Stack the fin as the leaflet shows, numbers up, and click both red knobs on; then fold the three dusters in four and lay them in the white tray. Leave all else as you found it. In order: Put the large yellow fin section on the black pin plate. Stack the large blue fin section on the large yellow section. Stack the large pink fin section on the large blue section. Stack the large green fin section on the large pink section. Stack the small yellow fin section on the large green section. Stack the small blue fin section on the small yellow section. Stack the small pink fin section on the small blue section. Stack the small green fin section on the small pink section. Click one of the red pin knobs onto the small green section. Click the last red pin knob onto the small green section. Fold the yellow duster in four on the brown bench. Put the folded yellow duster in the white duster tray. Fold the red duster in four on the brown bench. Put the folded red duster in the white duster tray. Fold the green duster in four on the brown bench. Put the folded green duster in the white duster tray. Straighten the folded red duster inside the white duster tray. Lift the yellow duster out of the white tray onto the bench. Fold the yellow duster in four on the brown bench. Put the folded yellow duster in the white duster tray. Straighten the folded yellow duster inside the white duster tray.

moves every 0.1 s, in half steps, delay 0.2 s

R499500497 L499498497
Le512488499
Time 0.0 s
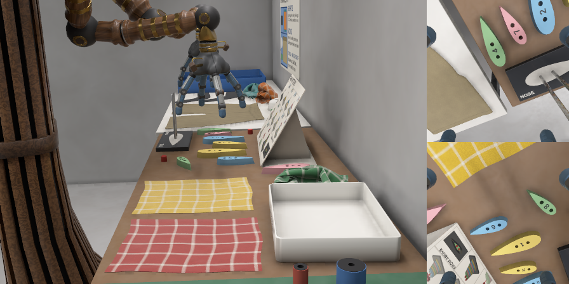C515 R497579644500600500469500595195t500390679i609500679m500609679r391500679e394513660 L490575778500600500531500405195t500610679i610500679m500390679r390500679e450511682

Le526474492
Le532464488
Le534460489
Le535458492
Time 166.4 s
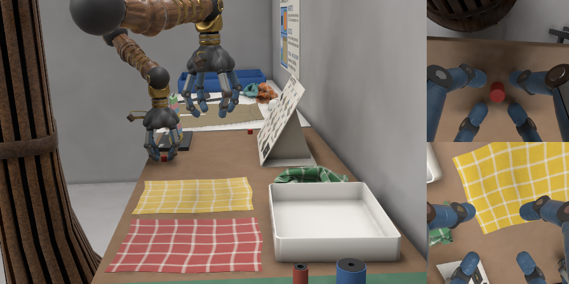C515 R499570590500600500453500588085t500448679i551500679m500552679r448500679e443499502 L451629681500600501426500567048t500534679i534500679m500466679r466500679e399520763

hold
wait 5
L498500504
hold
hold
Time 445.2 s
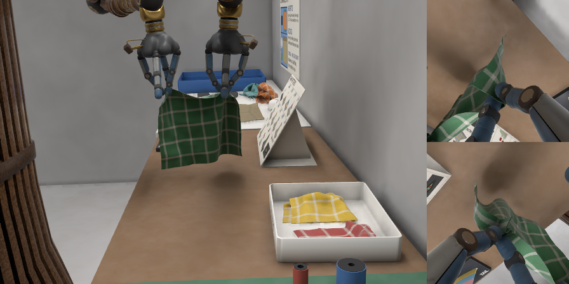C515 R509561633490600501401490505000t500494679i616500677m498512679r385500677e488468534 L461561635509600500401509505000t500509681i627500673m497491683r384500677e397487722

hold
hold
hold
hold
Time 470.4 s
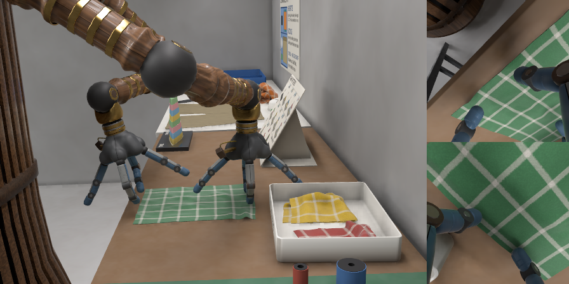C515 R521629575500600500499500600064t500458678i646500657m500542678r354500657e477529484 L444624571525597499500501600064t500542679i644500660m500458679r354500658e462541667

R498500500 L507516513
L503512508
R498500498 L502506504
R498502498 L500504500
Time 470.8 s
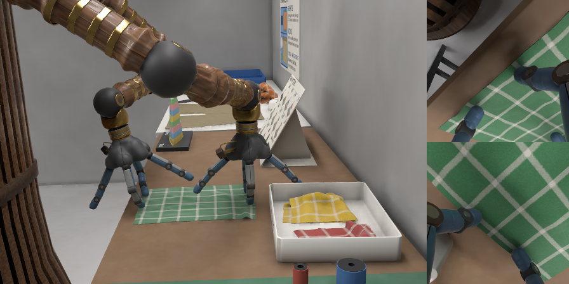C515 R521629575500600500499500600064t500458678i646500657m500542678r354500657e477529485 L446628575525597499500501600064t500542679i644500660m500458679r354500658e462538671

R498504498 L498506500
R498504498 L498506498
R498504498 L498504498
R498504500m500499500 L498504498
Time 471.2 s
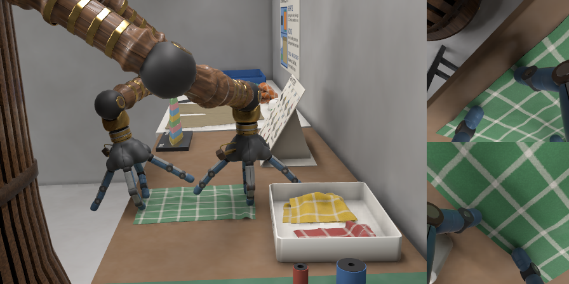C515 R521630575500600500499500600064t500458678i646500657m500542678r354500657e477530485 L446630575525597499500501600064t500542679i644500660m500458679r354500658e462538671

Rt500503499i499500502m500495498r502500502
Rt500506498i496500504m500491497r506500505 Lm500501500
Rt500506498i492500506m500491497r508500506
Ri492500506r508500506
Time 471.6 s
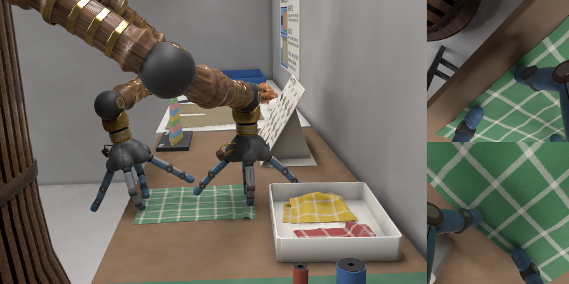C515 R521630575500600500499500600060t500460678i646500657m500539677r355500658e477530485 L446630575525597499501501600064t500542679i644500660m500458679r354500658e462538671

R496500498500500500500t500501500i492500506m500499500r508500506
Rt500493503i506500495m500509503r494500496 Lt500500501
Rt500492504i508500494
Rt500491504m500508503r491500493
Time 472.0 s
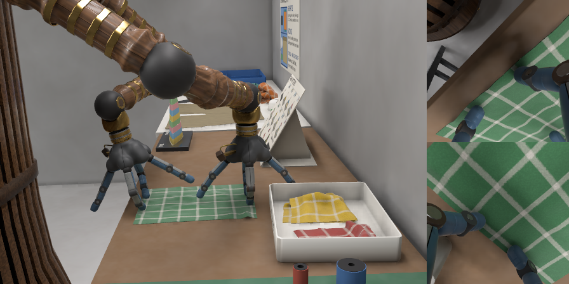C515 R521631575500600500499500600049t500464676i636500665m500533676r365500666e477530485 L446630575525597499501501600064t500542679i644500660m500458679r354500658e462538671

Rt500492503i504500497m500505502
Rm500504502r498500498
Rt500492502m500504502
Rm500505502
Rt500492502
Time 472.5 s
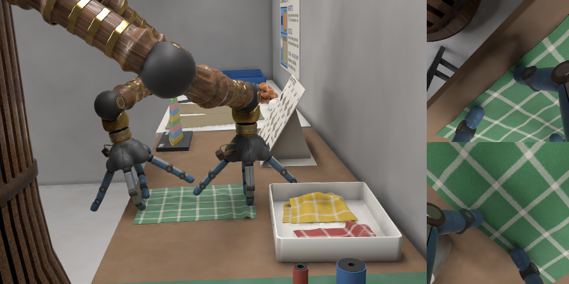C515 R521630575500600500499500600060t500460679i646500658m500540678r355500658e477530485 L446630575525597500501500600063t500541679i644500660m500459679r354500658e462538671

Rt500499501m500500501 Lt500497500i502500498m500503500
Rt500504501m500497501 Lt500495500m500505500
Rt500505500m500496500 Lt500494500
Rt500506500m500495500 Lt500494500m500505500
Rt500506500m500495500 Lt500494500m500505500
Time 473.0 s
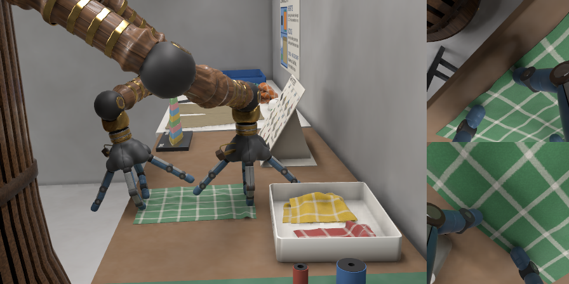C515 R521630575500600500499500600058t500460679i646500658m500538679r354500658e477530485 L446630575525597500501500600058t500539679i643500660m500462679r354500658e462538671

Rt500505500m500496500 Lt500494500m500505500
R498504500t500505500m500496500 Lt500494500m500505500
Rt500505500m500496500 Lt500494500m500505500
R498504498t500504500m500496500 Lt500494500m500505500
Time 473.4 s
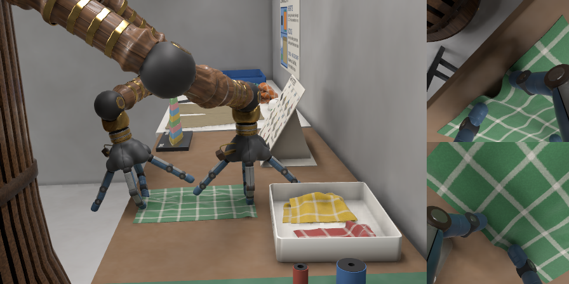C515 R521630575500600500499500600046t500468679i646500658m500533678r354500658e477530485 L446630575525597500501500600046t500532679i643500660m500467679r354500658e462538671

Rt500504500m500496500 Lt500494500m500505500
Rt500504501m500496501 Lt500495500m500505500
Rt500504501m500497501 Lt500495500m500505500
Rt500504501m500496501 Lt500495500m500505500
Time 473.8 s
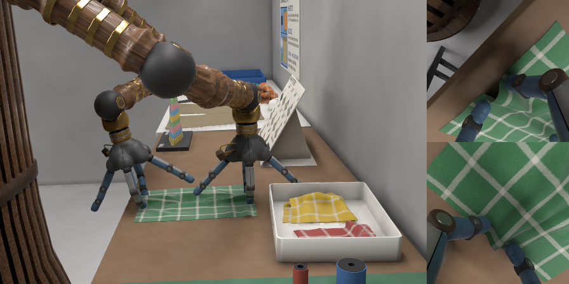C515 R521630575500600500499500600035t500474678i646500658m500528678r354500658e477530485 L446630575525597500501500600033t500525679i643500660m500472679r354500658e462538671

Rt500505500m500495500 Lt500495500m501506500
Rt500505500m500495500 Lt500495500m501506500
Rt500505500m500495500 Lt500495500m501506500
Rt500504500m500496500 Lt500495500m501506500
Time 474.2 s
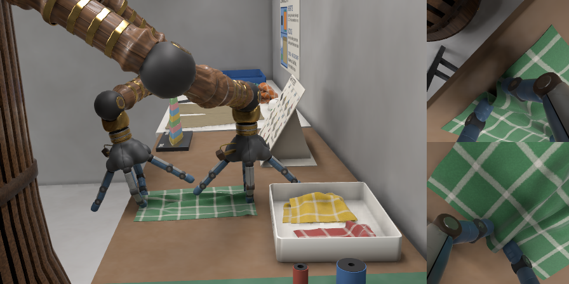C515 R521630575500600500499500600023t500480679i646500658m500523679r354500658e477530485 L446630575525597499501501600021t500519679i643500660m499479679r354500658e462538671

Rt500504500m500496500 Lt500495500m501506500
Rt500504501m500496501 Lt500495500m501506500
Rt500503501m500496501 Lt500495500m501506500
Rt500504501m500496501 Lt500495500m501506500
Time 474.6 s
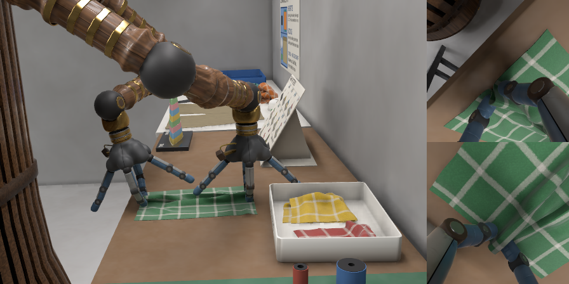C515 R521630575500600500499500600011t500487678i646500658m500517678r354500658e477530485 L446630575525597499501501600008t500513679i643500660m499486679r354500658e462538671

Rt500505500m500495500 Lt500495500m501506500
Rt500505500m500495500 Lm501506501
Rt500502499m500498499 Lt500489494i501500499m501516491r502500502
Rt500511493i497500502m500484491r503500503 Lt500478487i498500502m501529480r505500505
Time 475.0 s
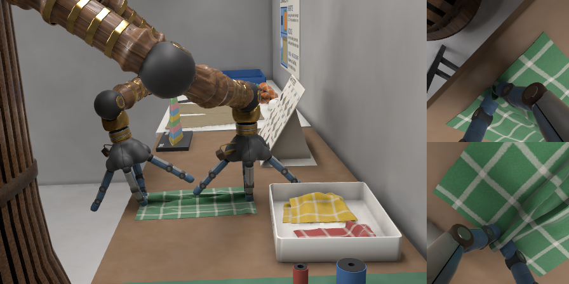C515 R521630575500600500499500600002t500491680i646500658m500513680r354500658e477530485 L446630575525597499501501600001t500510680i643500660m499490681r354500658e462538671

Rt500521487i494500506m500471481r507500506 Lt500470480i494500505m501538469r508500506
Rt500526482i492500506m500464473r507500506 Li492500506r508500507
Ri492500506r508500506 Li492500506r508500506
Ri492500506r508500506 Lt500472481i493500505r508500506
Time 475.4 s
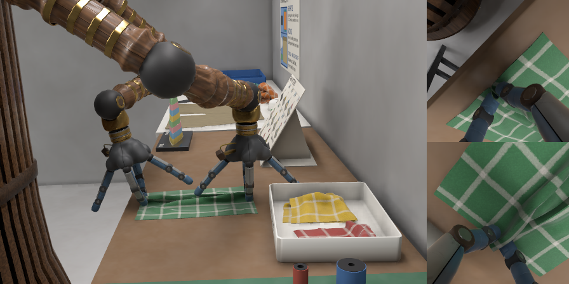C515 R521630575500600500499500600001t500492679i642500661m500512679r358500661e477530485 L446630575525597499501501600000t500510680i639500664m499490681r361500663e462538671

Ri492500505m500464474r508500506 Li493500505r508500506
Ri492500505r508500505 Li494500504r508500505
Ri492500505r508500505
Ri492500505r508500505 Li499500500r502500501
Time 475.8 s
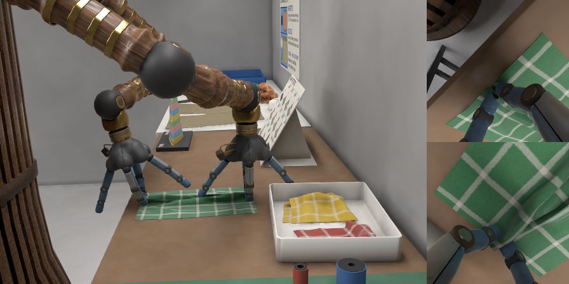C515 R521630575500600500499500600000t500492679i632500668m500512679r367500668e477530485 L446630575525597499501501600000t500510680i630500670m499490681r369500670e462538671

Ri492500505r508500505 Li499500500r504500502
Ri491500504 Li498500501r505500502
Ri493500504r503500501 Li495500503
Ri495500502r501500500 Li495500503r505500502
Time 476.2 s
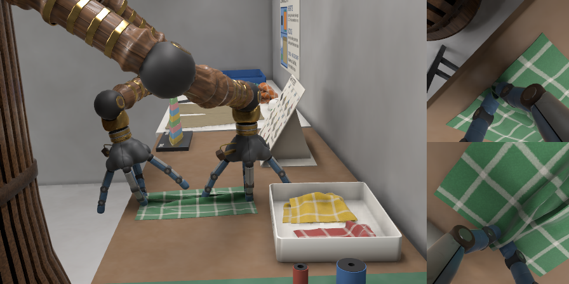C515 R521630575500600500499500600000t500492679i622500674m500512679r377500674e477530485 L446630575525597499501501600000t500510680i626500672m499490681r375500673e462538671

Rr501500500 Lr506500502
Rr503500501 Lr505500502
Rr504500501
Rr504500501
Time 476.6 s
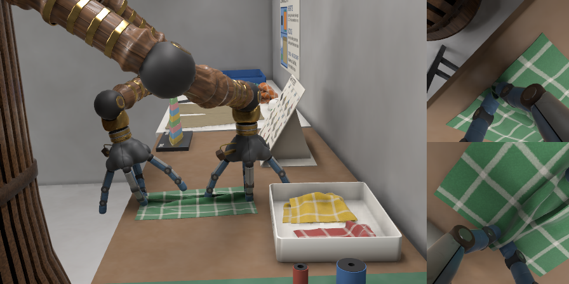C515 R521630575500600500499500600000t500492679i616500677m500512679r380500675e477530485 L446630575525597499501501600000t500510680i622500675m499490681r383500676e462538671

Rr502500501
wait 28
R498502498 L500504500
R498498498 L500500500
R498490498 L500492500
R498480498 L498482498
R498472498 L496474498t500477485i499500500m501532477r501500501
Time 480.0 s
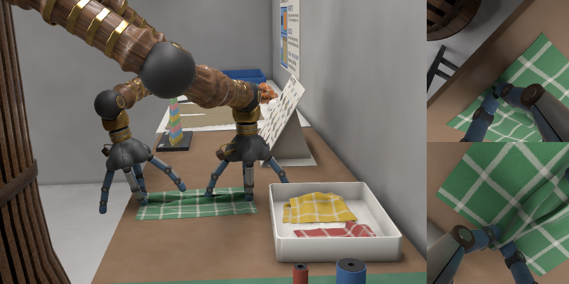C515 R521630575500600500499500600000t500492679i616500677m500512679r384500677e477530485 L446630575525597499501501600000t500510680i622500675m499490681r384500677e462538671

R498468498 L496468498t500483490i497500501m501524485r503500502
R498464496 L498464498t500484491m501521487r502500501
R498460496 L498462496i497500501r501500500
R500460496e512480495 L498462496i497500501r499500499
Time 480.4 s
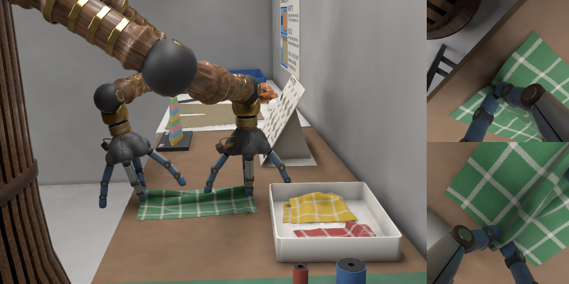C515 R521625575500600500499500600000t500492679i616500677m500512679r384500677e478528483 L446624575525597499500501600000t500510681i620500676m499490681r385500677e463537672

R498460498e514478495 L498460496i497500501
R498458498 L498460496
R498458498 L498460496t500483490m501523485r499500500
R500458496 L496460498t500485491m501522487
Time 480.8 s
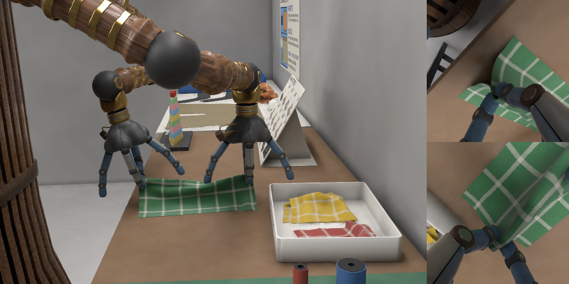C515 R521616574500600500499500600000t500492679i616500677m500512679r384500677e480524481 L446615575525597499501501600000t500510681i616500677m499490681r386500677e464536672

R498460496 L498462496t500483490m501523485
R498464496 L498466496t500485491m501522487
R498468498 L498468498
R500472498 L498472498
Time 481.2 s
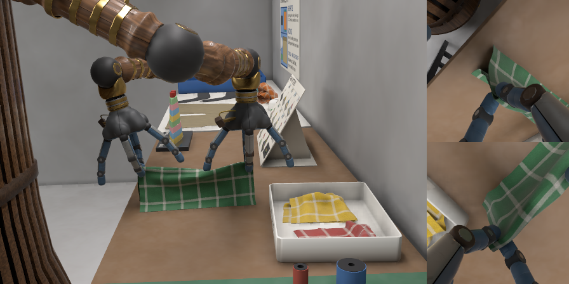C515 R522607574500600500499500600000t500492679i616500677m500512679r384500677e481521478 L446607574525597499501501600000t500509680i615500677m499490681r385500677e465535672

R498478498 L498478498
R498484498 L496486498
R498490498 L498492498
L498496498
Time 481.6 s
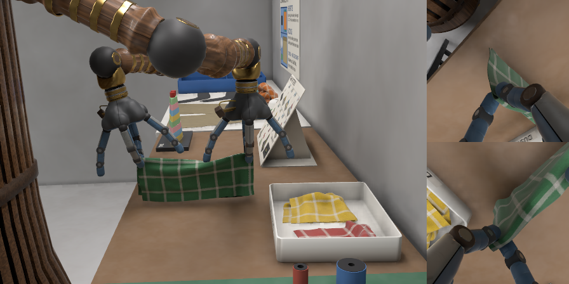C515 R522600573500600500499500600000t500492679i616500677m500512679r384500677e482519477 L446600574525597499501501600000t500509680i615500677m499490681r385500677e466534671

R498498500
hold
hold
hold
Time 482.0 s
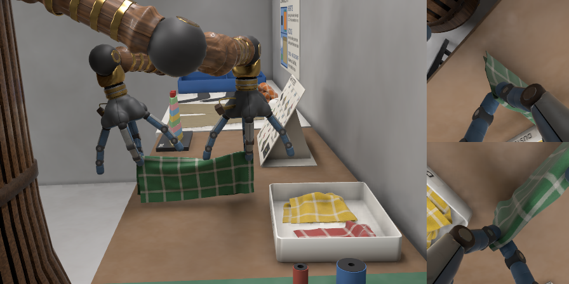C515 R522599573500600500499500600000t500492679i616500677m500512679r384500677e482518477 L446599574525597499501501600000t500509680i615500677m499490681r385500677e466534671

hold
L498498498
hold
hold
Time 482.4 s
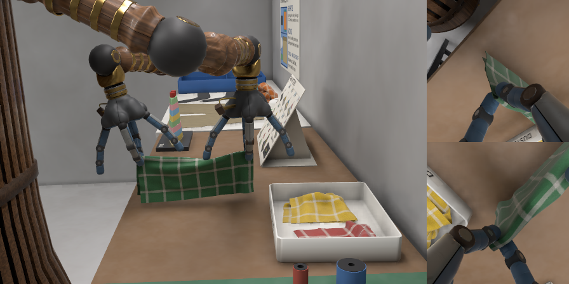C515 R522599574500600500499500600000t500492679i616500677m500512679r384500677e483518477 L446599574525597499500501600000t500509680i615500677m499490681r385500677e466534671

L498500498
hold
hold
hold
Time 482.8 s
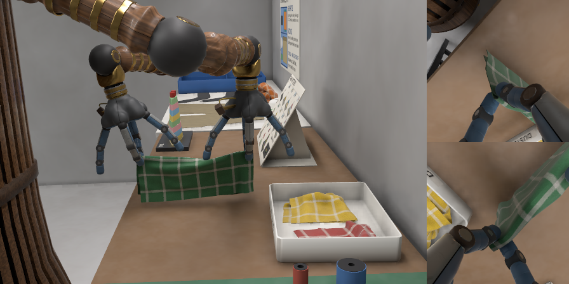C515 R522599573500600500499500600000t500492679i616500677m500512679r384500677e483518477 L446599574525597499500501600000t500509680i615500677m499490681r385500677e466534670

hold
hold
hold
hold
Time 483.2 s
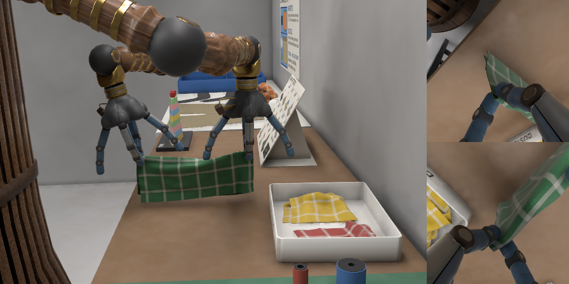C515 R522599573500600500499500600000t500492679i616500677m500512679r384500677e483518477 L446599574525597499500501600000t500509680i615500677m499490681r385500677e466534670

hold
hold
hold
hold
hold
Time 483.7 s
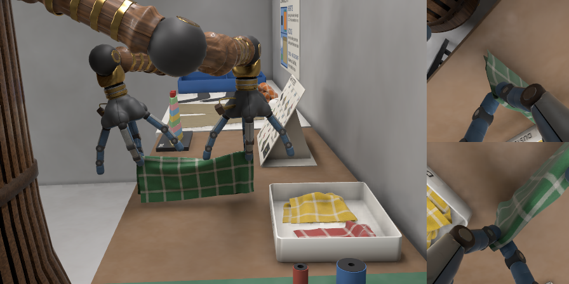C515 R522599573500600500499500600000t500492679i616500677m500512679r384500677e483518477 L446599574525597499500501600000t500509680i615500677m499490681r385500677e466534670

hold
hold
hold
hold
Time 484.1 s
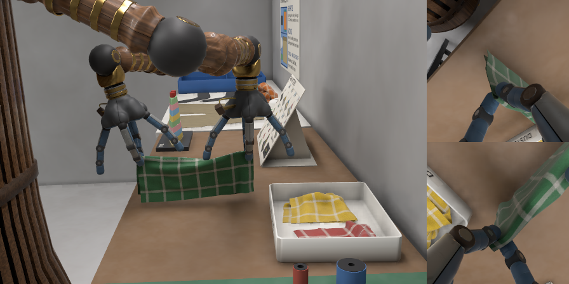C515 R522599573500600500499500600000t500492679i616500677m500512679r384500677e483518477 L446599574525597499500501600000t500509680i615500677m499490681r385500677e466534670

hold
hold
hold
hold
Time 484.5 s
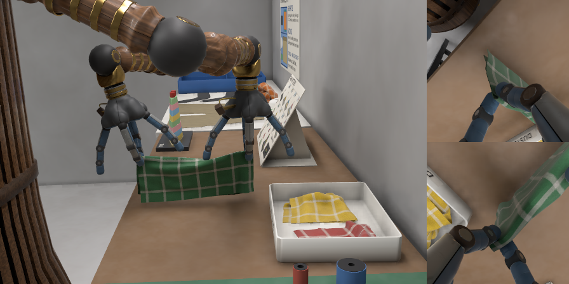C515 R522599574500600500499500600000t500492679i616500677m500512679r384500677e483518477 L446599574525597499500501600000t500509680i615500677m499490681r385500677e466534670

hold
hold
hold
hold
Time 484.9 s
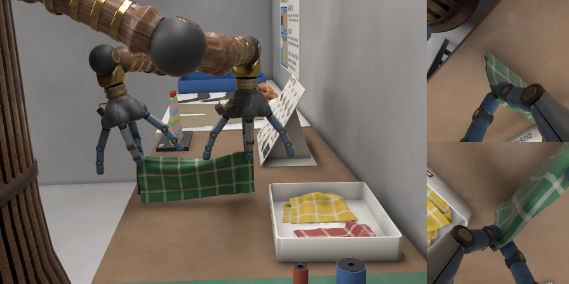C515 R522599574500600500499500600000t500492679i616500677m500512679r384500677e483518477 L446599574525597499500501600000t500509680i615500677m499490681r385500677e466534670

hold
hold
hold
hold
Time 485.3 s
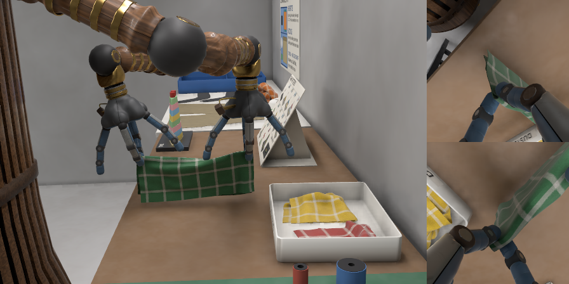C515 R522599574500600500499500600000t500492679i616500677m500512679r384500677e483518477 L446599574525597499500501600000t500509680i615500677m499490681r385500677e466534670

hold
hold
R496500496 L496500498
R496502494 L496502494e496506498
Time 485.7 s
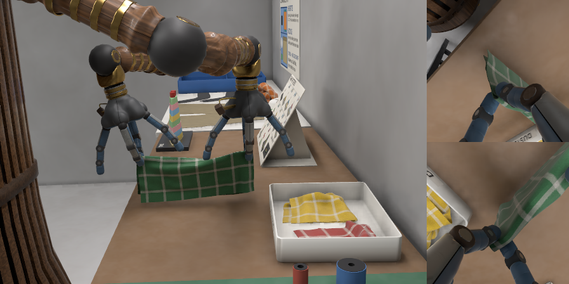C515 R522599573500600500499500600000t500492679i616500677m500512679r384500677e483518477 L446599574525597499500501600000t500509680i615500677m499490681r385500677e466534670

R499504490e502496496 L497504490e496508494
R499506488 L497508488e499508490
R497508484 L497510482e499510486
R495510478 L497512478
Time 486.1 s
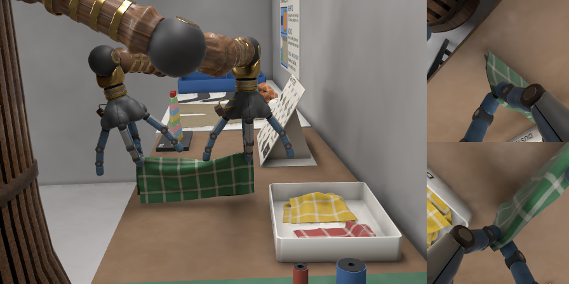C515 R522600572500600500499500600000t500492679i616500677m500512679r384500677e482518476 L446600573525597499500501600000t500509680i615500677m499490681r385500677e466536669

R498514472 L498516476
R496518472 L496520472500500498500
R496518470 L496520470
R498518470 L496518470
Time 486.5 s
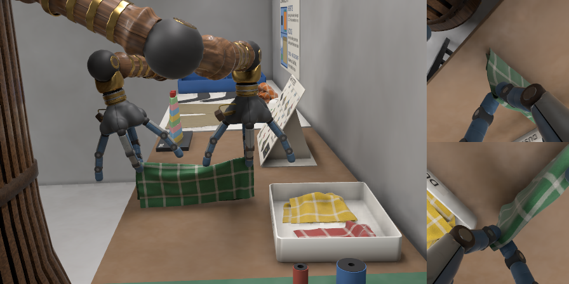C515 R522603568500600500499500600000t500492679i616500677m500512679r384500677e481519473 L446603568525597499500501600000t500509680i615500677m499490681r385500677e466539665

R498518470 L496518470
R496518470 L496518470
R496518468 L496518470
R496518468 L496518470
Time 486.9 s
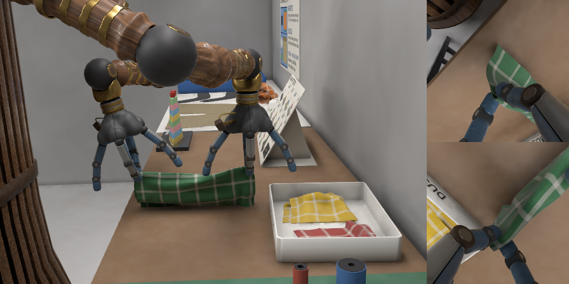C515 R521607561500600500499500600000t500492679i616500677m500512679r384500677e478521468 L445608562525597499500501600000t500509680i615500677m499490681r385500677e465543658

R496518470 L498520470
R498518470e493500483 L496518470
R498516470 L496518470
R498516470 L498518470
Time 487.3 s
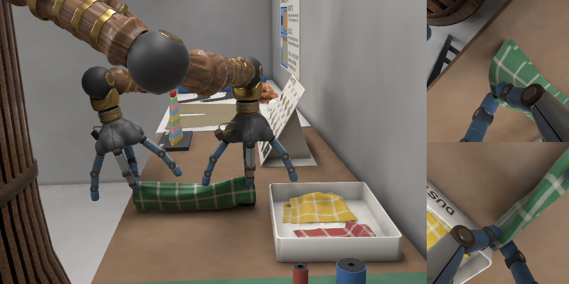C515 R521612554500600500499500600000t500492679i616500677m500512679r384500677e474524462 L445612555525597499500501600000t500509680i615500677m499490681r385500677e464547652

R494518472 L498518470
R496518470 L496518470
R498518470 L496518470
R498518470 L496518470t500483490m501523485
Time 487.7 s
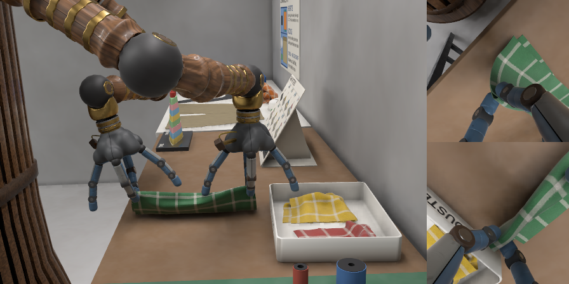C515 R520616547500600500499500600000t500492679i616500677m500512679r384500677e472524458 L445617548525597499500500600000t500509680i615500677m499490681r385500677e463550645

R496518472 L496518472t500485491m501522487
R496516472 L496518472
R496516472 L498518470
R496518470 L498518470
